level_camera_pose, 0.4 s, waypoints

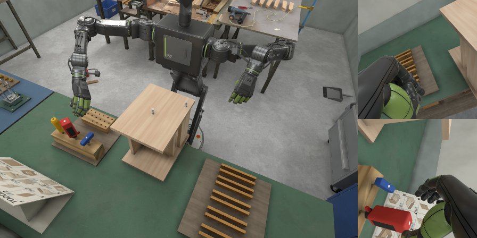R -436 710 624, -49 72 -50, 72 1 -69, 67, tips 15 6 124, 21 88 125, 4 88 125, -12 89 122, -27 88 110. L 269 621 634, -22 97 7, 34 1 94, 0, tips 21 -44 80, 18 -48 125, 7 -44 74, -10 -40 67, -22 -39 59. Base. Camera 1778, 4 77 64, 100 -6 0
R391678406451572450572501431067t500500500i500500500m500500500r500500500l500500500 L567655409478597507534501594000t500500500i500500500m500500500r500500500l500500500 B500500500

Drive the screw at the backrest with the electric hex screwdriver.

R386680405451569447573501432067i500501500l499503499 Lt500499501i499499500
